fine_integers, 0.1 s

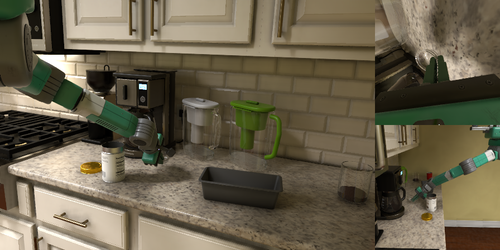R 693 97 36, 73 11 -68, -67 -9 -74, 4. Camera -300 -469 454, 88 41 -24, 42 -91 3
69289,9668,3556,-18308,15875,-6973,416

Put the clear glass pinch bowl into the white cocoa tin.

66619,9626,6413,-19065,15908,-6447,0
